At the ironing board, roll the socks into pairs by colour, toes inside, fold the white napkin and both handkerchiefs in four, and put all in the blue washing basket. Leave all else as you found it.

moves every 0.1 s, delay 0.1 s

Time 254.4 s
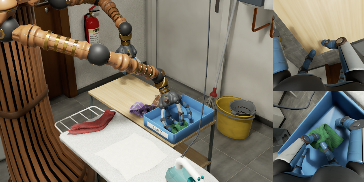C531 R549798669540579453449561560016t500490681i580500679m499525677r420500679e446686654 L477780790500600500450500414034t500527679i646500657m500473679r354500658e428687880

Rm501509502
Rt500503498m501508502
Rt500505496
Rt500503498
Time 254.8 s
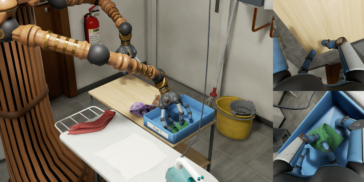C531 R549798669540579453449561560021t500493678i580500679m500533679r420500679e446686654 L477780790500600500450500414034t500527679i646500657m500473679r354500658e428687880

Rt500502498
hold
Rm500501500
hold
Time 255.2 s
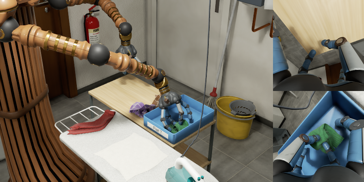C531 R549798669540579453449561560020t500495676i580500679m500534679r420500679e446686654 L477780790500600500450500414034t500527679i646500657m500473679r354500658e428687880

Rt500503497
hold
Rt500503497
R498499499502500501500t500502497
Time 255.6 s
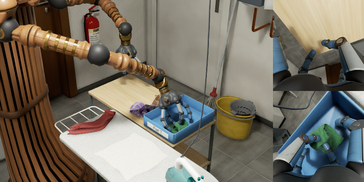C531 R549798669540579453449561560017t500498673i580500679m500534678r420500679e446686654 L477780790500600500450500414034t500527679i646500657m500473679r354500658e428687880

R498500500504500503500t500502498
R498501500507500505500t500501500
R497502500509500508500
R497502500511500509500t500499501
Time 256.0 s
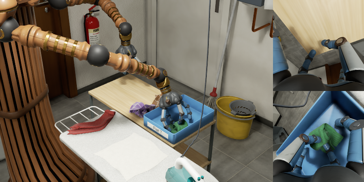C531 R549799670533586461444551565016t500499672i580500679m500534679r420500679e446687652 L477780790500600500450500414034t500527679i646500657m500473679r354500658e428687880

R497502501512500510500
R496502501512500510500
R496501502512500510500
R496501502512500510500
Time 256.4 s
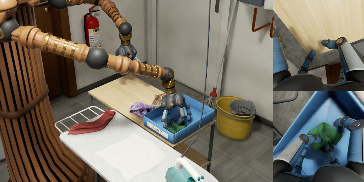C531 R548801671519596478438529573016t500498672i580500679m500534678r420500679e445690652 L477780790500600500450500414034t500527679i646500657m500473679r354500658e428687880

R495500502510500509500
R496497502506500505500
R495494502503500502500
R496490501502500501500
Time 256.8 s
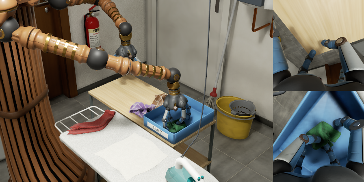C531 R546800673510599488436516575017t500498673i580500679m500534679r420500679e445692655 L477780790500600500450500414034t500527679i646500657m500473679r354500658e428687880

R497489499501500501500
R497492499501500501500
R497495500
hold
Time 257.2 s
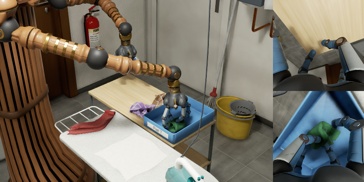C531 R546798673509599490436514575017t500498673i580500679m500534679r420500679e445690653 L477780790500600500450500414034t500527679i646500657m500473679r354500658e428687880

hold
R498498499
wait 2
R497500500498500498500
R497502500496500496500
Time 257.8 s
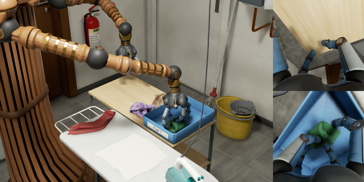C531 R546797673509599489436514575017t500498673i580500679m500534679r420500679e445690652 L477780790500600500450500414034t500527679i646500657m500473679r354500658e428687880

R497504500493500494500
R497504500492500493500e501497501
R498503500494500494500e501497503
R500501497496500496500
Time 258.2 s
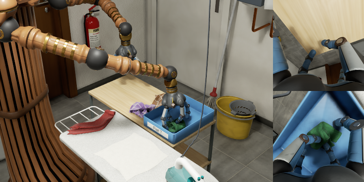C531 R546800673518596479437527573017t500498673i580500679m500534679r420500679e445688650 L477780790500600500450500414034t500527679i646500657m500473679r354500658e428687880

R502500494
R504498491
R506498489
R507499488
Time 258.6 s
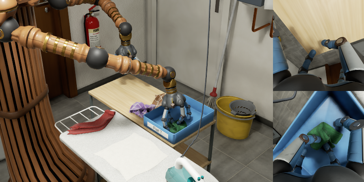C531 R548800670520595477438531572017t500498673i580500679m500534679r420500679e445689651 L477780790500600500450500414034t500527679i646500657m500473679r354500658e428687880

R507500488
R506499489
R504498491
R501498495
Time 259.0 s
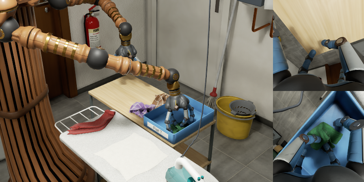C531 R552800665520595477438530573017t500498673i580500679m500534679r420500679e445692656 L477780790500600500450500414034t500527679i646500657m500473679r354500658e428687880

hold
hold
hold
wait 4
R497497500501500501500
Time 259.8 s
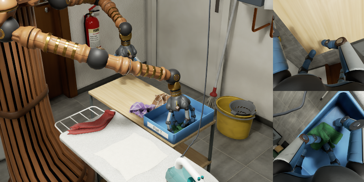C531 R553800664520595477438531572017t500498673i580500679m500534679r420500679e445692656 L477780790500600500450500414034t500527679i646500657m500473679r354500658e428687880

R496496500503500502500
R496495500505500504500
R496493500507500506500
R494492503507500506500
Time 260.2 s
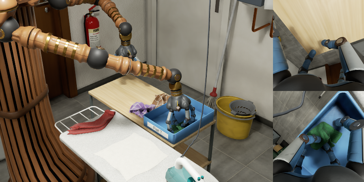C531 R553799665515597482437523574017t500498673i580500679m500534679r420500679e445692661 L477780790500600500450500414034t500527679i646500657m500473679r354500658e428687880

R492491504504500504500
R491489505502500502500
R490488504502500501500
R490488502502500501500
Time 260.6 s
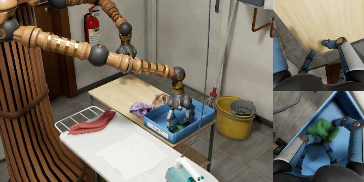C531 R551795667510599488436515575017t500498673i580500679m500534679r420500679e446690658 L477780790500600500450500414034t500527679i646500657m500473679r354500658e428687880

R492488503502500501500
R493487504502500502500
R494488504502500502500
R495489503502500502500
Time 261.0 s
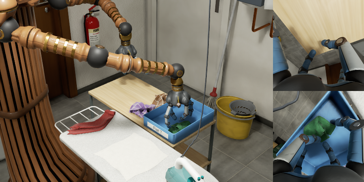C531 R549791669508599491435512575017t500498673i580500679m500534679r420500679e446687652 L477780790500600500450500414034t500527679i646500657m500473679r354500658e428687880

R495490501502500502500
R495492500
R496495500501500500500
R497497500
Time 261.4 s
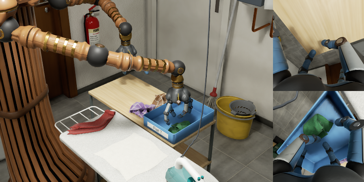C531 R548788670506600493435509576017t500498673i580500679m500534679r420500679e446686650 L477780790500600500450500414034t500527679i646500657m500473679r354500658e428687880

hold
hold
R495493500501502501500t500488504i524500499m500490500r476500499e501495504
R490486501502504501500t500477506i565500480m500492500r442500486
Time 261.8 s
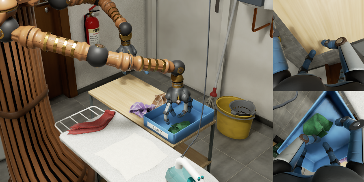C531 R547787670505600494436508576018t500496674i584500679m500533679r416500679e446685649 L477780790500600500450500414034t500527679i646500657m500473679r354500658e428688880

R484475502503506502500t500480505i552500487r441500481
R477469503505509504500t500486503i535500484m500498500r462500483
R470475503505513503500t500496500i514500490r483500488
R465486503503516502500i509500492r493500494e491490466
